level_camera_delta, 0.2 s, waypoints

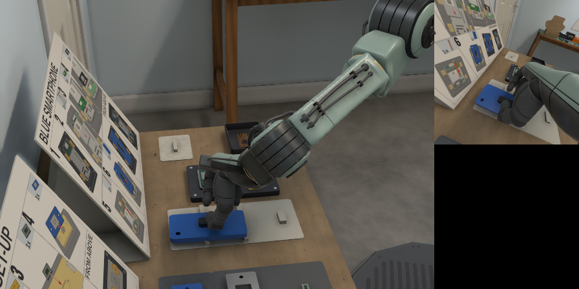R -27 716 886, -34 94 -4, -12 0 99, 15, tips 22 32 128, 23 80 130, 8 53 89, -13 48 79. Base. Camera 756, -1 54 84, 100 2 0

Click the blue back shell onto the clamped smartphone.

R499503499500503500500t500500500i499500500m500500500r500500499 B500500500
